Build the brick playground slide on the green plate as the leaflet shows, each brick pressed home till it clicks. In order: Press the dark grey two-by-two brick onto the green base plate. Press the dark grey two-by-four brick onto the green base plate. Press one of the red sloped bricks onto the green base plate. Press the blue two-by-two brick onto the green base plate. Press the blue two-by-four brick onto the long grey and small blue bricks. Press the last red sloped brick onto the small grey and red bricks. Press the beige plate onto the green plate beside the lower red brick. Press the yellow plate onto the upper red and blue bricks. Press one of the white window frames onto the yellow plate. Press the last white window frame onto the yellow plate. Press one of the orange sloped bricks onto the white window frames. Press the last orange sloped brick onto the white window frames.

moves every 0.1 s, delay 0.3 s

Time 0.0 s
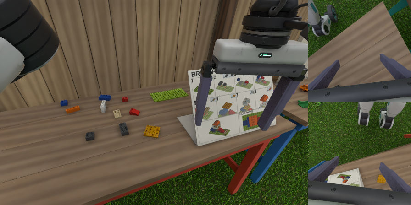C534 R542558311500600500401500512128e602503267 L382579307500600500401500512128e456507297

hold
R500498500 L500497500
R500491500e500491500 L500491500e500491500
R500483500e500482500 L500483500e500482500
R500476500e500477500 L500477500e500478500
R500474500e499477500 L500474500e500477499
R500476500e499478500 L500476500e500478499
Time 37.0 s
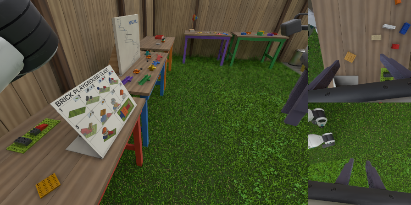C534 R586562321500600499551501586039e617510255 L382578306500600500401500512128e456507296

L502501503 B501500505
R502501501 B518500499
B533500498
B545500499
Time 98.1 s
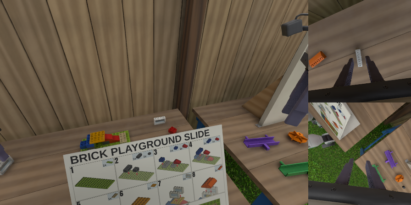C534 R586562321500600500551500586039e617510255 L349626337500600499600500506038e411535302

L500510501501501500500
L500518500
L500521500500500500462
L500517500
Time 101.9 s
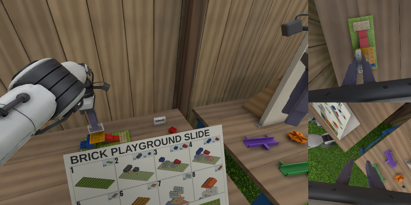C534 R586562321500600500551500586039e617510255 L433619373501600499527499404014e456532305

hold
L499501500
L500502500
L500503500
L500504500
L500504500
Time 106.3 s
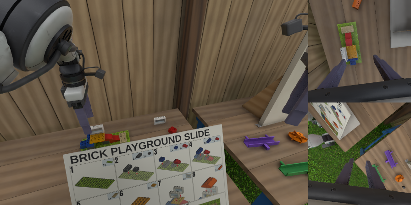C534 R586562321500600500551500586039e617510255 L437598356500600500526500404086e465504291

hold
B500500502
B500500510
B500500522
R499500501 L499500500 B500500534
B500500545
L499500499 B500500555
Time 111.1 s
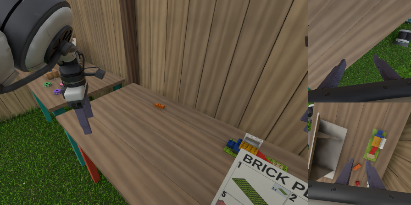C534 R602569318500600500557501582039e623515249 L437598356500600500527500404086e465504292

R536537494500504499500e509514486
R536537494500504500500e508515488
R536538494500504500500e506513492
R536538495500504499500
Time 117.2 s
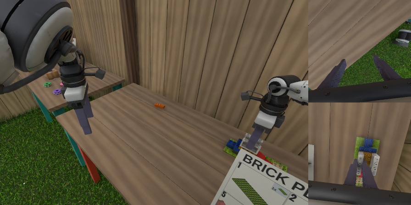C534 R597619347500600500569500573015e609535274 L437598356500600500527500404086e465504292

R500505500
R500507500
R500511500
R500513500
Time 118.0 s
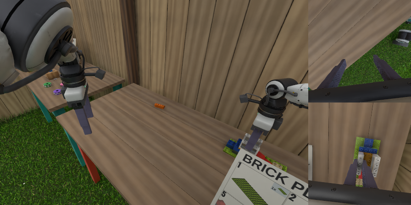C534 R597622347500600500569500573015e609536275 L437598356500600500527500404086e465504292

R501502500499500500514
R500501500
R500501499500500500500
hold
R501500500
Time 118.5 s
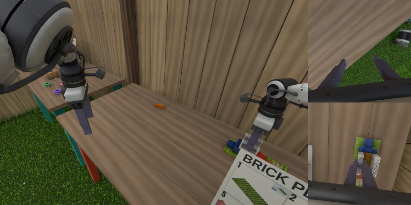C534 R597621347500600500569500573015e608536275 L437598356500600500527500404086e465504292

hold
hold
hold
R500489500
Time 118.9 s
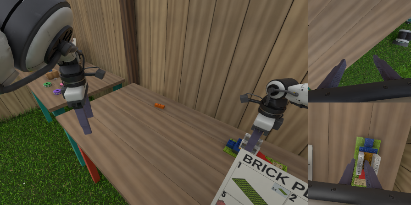C534 R597622347500600500569500573029e609536275 L437598356500600500527500404086e465504292

R500479499500499500540
R504477494500496500540
R509482487500492500540
R517488477500485500540
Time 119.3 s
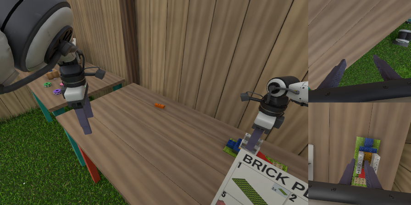C534 R597618346500600500569500573029e609535274 L437598356500600500527500404086e465504292

R523495468500479500533
R526501463500477500500e528497465
R526504463499476500500
R525507463499476500500
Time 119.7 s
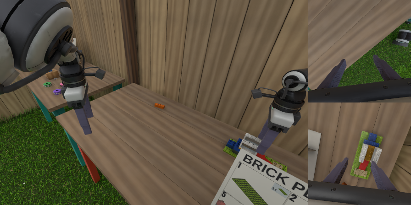C534 R602612339500600500555500583082e615531268 L437598356500600500527500404086e465504292

R525509463499477500500
R526511464499477500500
R525513465499476500500
R524516465500477500500
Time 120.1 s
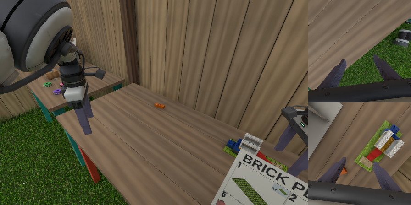C534 R613614323500600500522500598087e626531252 L437598356500600500527500404086e465504292

R523519466500478500500
R520522471499482500500
R516523478499486500500
R509520487499491500500
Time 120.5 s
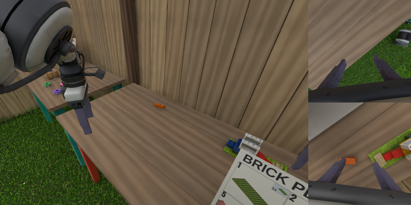C534 R624620307500600501487499599087e633536236 L437598356500600500527500404086e465504292

R504514494500496500500
R501508498
hold
hold
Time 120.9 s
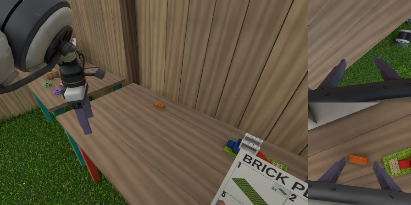C534 R630629299500600500469500595087e635540227 L437598356500600500527500404086e465504292

hold
R501505500500504500500
R502510498500508500500
R501515498500506500500
R500517499500502500460
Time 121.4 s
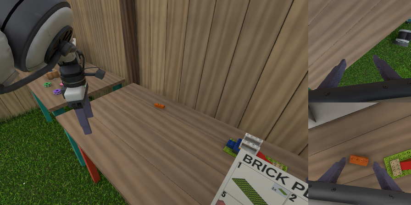C534 R630630299500600500469500595087e635540227 L437598356500600500527500404086e465504292

R500514500500501500460
R500508500500500500460
R500503500500500500460
R500502500500500500490
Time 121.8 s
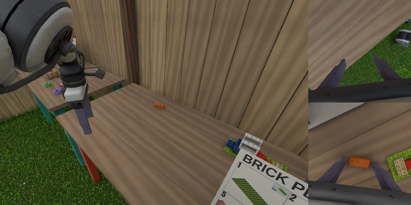C534 R630636298500600500476500597087e635541228 L437598356500600500527500404086e465504292

R500502500500500500490
R500502500500500500490
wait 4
R500491500
R499478502500501500500
R495465508500504500500
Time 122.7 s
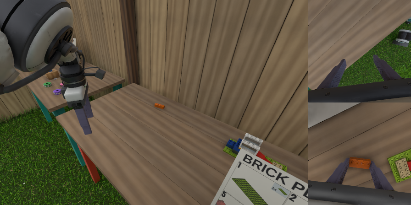C534 R630638298500600500477500597063e635542229 L437598356500600500527500404086e465504292

R492459515500508500500
R488461523499513500500
R485466529499516500500e493485527
R482472533500519500500e490484533
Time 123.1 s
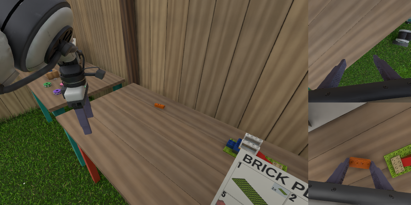C534 R629629300500600500479500598063e635540228 L437598356500600500527500404086e465504292

R481477535500520500500
R481482536500521500500
R480486538501521500500
R479491538501522500500
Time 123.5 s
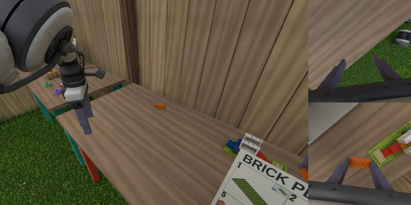C534 R623614312500600500503500600063e632535238 L437598356500600500527500404086e465504292

R479494539501522500500
R480497539501522499500
R480500537500521499500
R482504533500518500500
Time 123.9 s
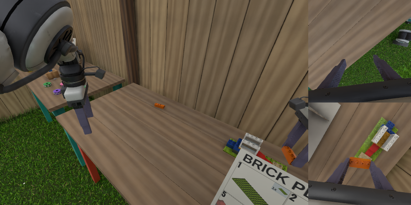C534 R614607328499600499535501594063e625531254 L437598356500600500527500404086e465504292

R486508527501515500500
R492511517501510500500
R496511508501504500500
R499509502501501500500
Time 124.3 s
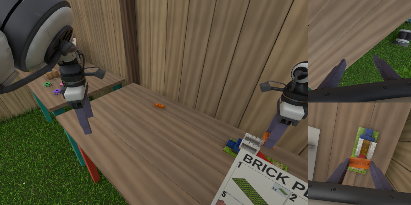C534 R606607344500600499562501579063e613531270 L437598356500600500527500404086e465504291

R500506500
hold
R500501500
hold
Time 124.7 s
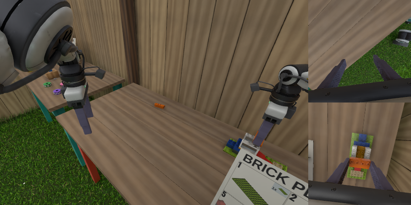C534 R604612348500600500569500572063e609534274 L437598356500600500527500404086e465504292

hold
R500501500
R500502500
R500503500
R500503500
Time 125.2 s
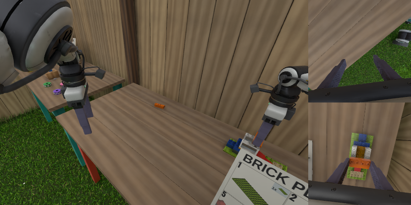C534 R604613348500600500569500573063e609534274 L437598356500600500527500404086e465504292

R500503500
R500504501
R500506501
R500508500
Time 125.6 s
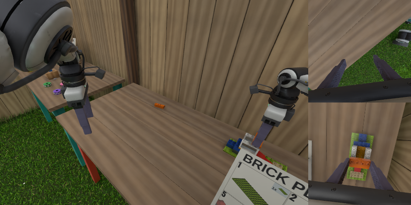C534 R604614348500600500569500573063e609535274 L437598356500600500527500404086e465504292

R500511500
R500512500
R500511500
hold
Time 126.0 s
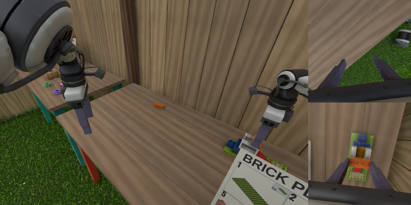C534 R604615349500600500569500572063e609536275 L437598356500600500527500404086e465504292

hold
R500506500e499497501
R500502500499500500514e499497499
R500501500e499499500
hold
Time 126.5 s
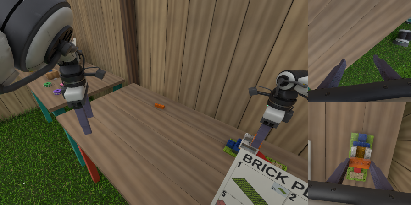C534 R604615349500600500569500572063e609536275 L437598356500600500527500404086e465504292

hold
hold
hold
R500499500
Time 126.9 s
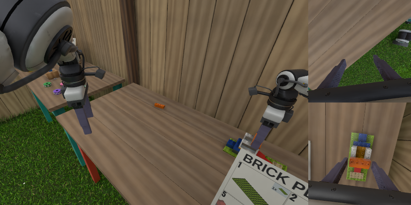C534 R604615349500600500569500572077e608535275 L437598356500600500527500404086e465504292

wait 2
R500489500 L491500496500495500500
R499476499500500500514 L480500492500489500500
R496463495 L469500488500484500500
R492456491 L462500486500480500500
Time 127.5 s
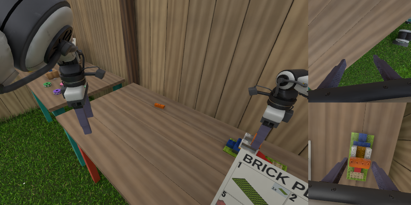C534 R604615348500600499569501572077e608535275 L437598356500600500527500404086e465504292

R490453488 L458500484500478500500
R488453486 L457501484500478500500
R487453484 L457501484500478500500
R486454483 L457500484500478500500
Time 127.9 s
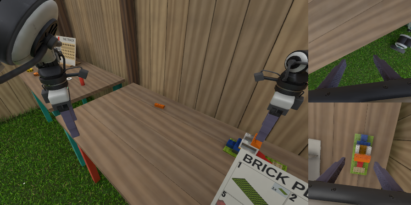C534 R601598346500600500569500573091e610528272 L422598351500600500552500414086e461502292

R486455482 L457500483500478501500
R485457482e499478490 L458500484500478501500
R485463482 L458500484499477500500
R485471483 L457500484499477500500
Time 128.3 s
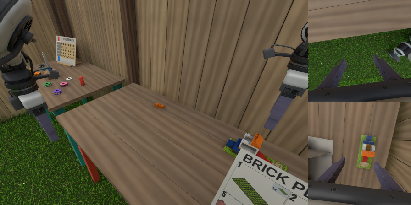C534 R596578339500600500569500572091e612519267 L404598344501600500577500436086e453501294

R488482486 L457501484500478501500
R492491490 L458500484500478501500
R496497494 L458500484500478500500
L457500485500478500500
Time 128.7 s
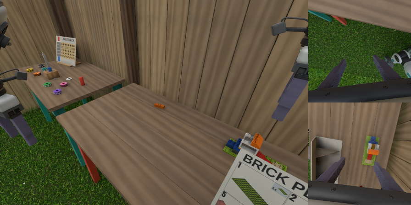C534 R589563332500600500569500572091e612511262 L385598337501600500594499466086e443503296

L457501484500478501500
L459500484500479501500
L464500486500481501500
L470500489500484500500
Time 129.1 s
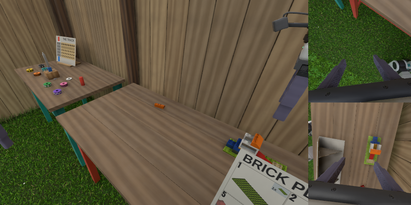C534 R588562329500600500569500572091e613510261 L366598330501600500600499499086e431506298

L478500492500489500500
L486500495500493501500
L493500498
hold
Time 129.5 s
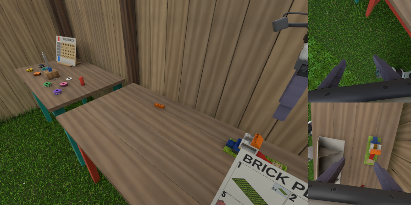C534 R588562330500600499569501572091e613510261 L351598324501600500597499526086e419510297

L500500500500500500500
hold
B499500500
B490500500
B477500500
B466500500
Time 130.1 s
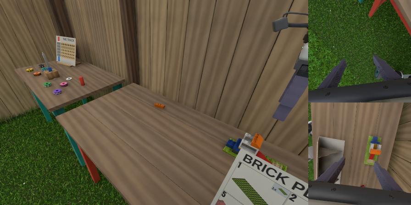C534 R588562330500600499569501572091e613510261 L349598323500600500595500530086e416511297

R500498498501500500500 B465500500
B475500500
B490500499
B500500496
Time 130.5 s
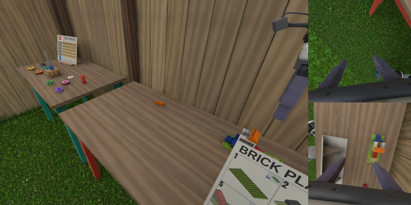C534 R588562330500600499569501572091e613510261 L349598323500600499595500530086e416511297

B503500491
B502500485
B500500480
B499500475
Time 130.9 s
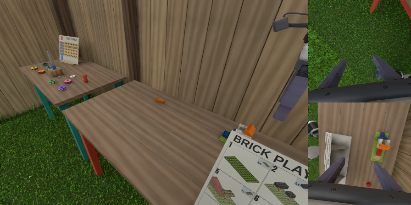C534 R588562330500600500569500572091e613510261 L349598323500600500595500530086e416511297

B500500470
R501500499 L501500501 B500500465
B500500460
B500500455
